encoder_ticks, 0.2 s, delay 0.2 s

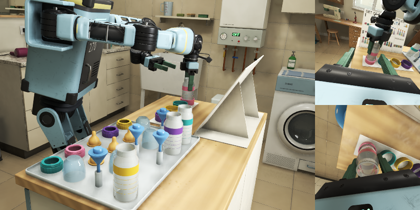R joints 97 1 -92 59 87 -86 44, 536 19 95, -1 0 -100, 25 -97 0, 56. L joints 99 48 -125 138 -28 -69 -70, 437 117 162, 89 -42 -18, -43 -90 -1, 74. Torso joints 498. Base. Camera 509 -1300 416, -8 95 -31, 99 10 5
3153,2054,1002,2716,3038,1068,2546,56,3178,2597,622,3621,1727,1261,1249,74,498,0,0,2048

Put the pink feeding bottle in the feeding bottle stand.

3153,2054,1002,2716,3038,1068,2547,72,3178,2597,622,3621,1727,1261,1249,74,498,0,0,2048
